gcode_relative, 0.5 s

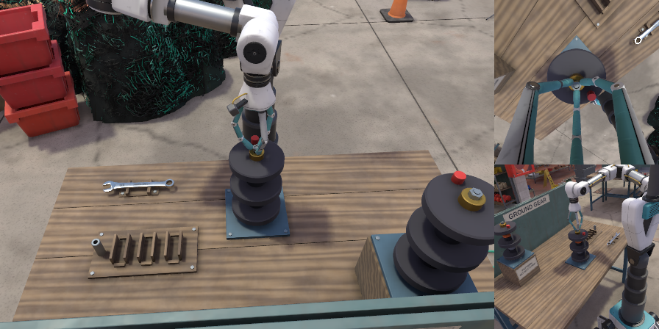R 462 112 292, 0 0 -100, -82 -58 0, 17, tips 0 -15 200, 12 7 200, -14 8 200. Base. Camera 1139 296 971, -65 -20 -73, -29 96 -1

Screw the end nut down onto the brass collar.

G91 G1 X0.0 Y0.0 Z0.0 A0.0 B0.0 C-5.7 S0.2
M100 (thumb) 0.0 11.7 -3.3
M100 (index) -10.1 -5.9 -4.5
M100 (middle) 12.7 -9.4 -4.4
